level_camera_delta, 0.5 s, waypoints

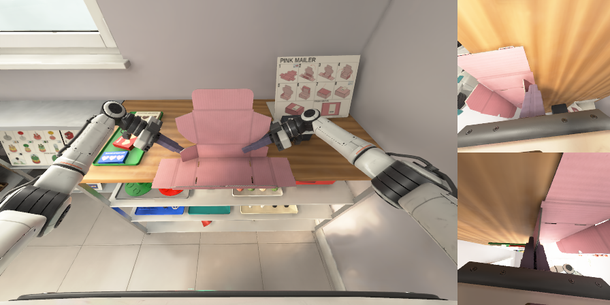R 68 455 429, -86 51 -6, 1 -10 -100, 3. L -186 461 419, 71 71 1, -1 0 100, 0. Base. Head 0 48. Camera 1356, 0 74 67, 100 0 0

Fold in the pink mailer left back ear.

R500499501501501500498 L558499457505466499500 B500500500 E499496
